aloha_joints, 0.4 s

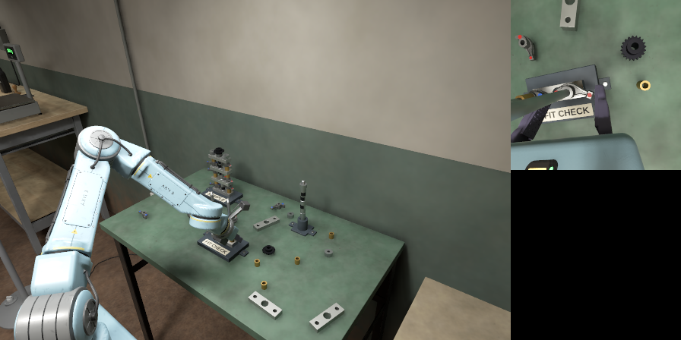R joints -48 58 -61 125 -43 -51 -84, 583 25 66, 58 0 -81, -1 -100 0, 69. Torso joints 492. Base. Camera -26 -592 767, 67 58 -47, 63 -77 -5
[-0.829, 1.018, -1.068, 2.182, -0.744, -0.897, -1.467, 0.96, 0.492, 0.000, 0.000, 0.000]

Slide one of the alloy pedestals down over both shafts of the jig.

[-0.848, 0.961, -1.107, 2.236, -0.784, -0.898, -1.481, 0.96, 0.492, 0.000, 0.000, 0.000]
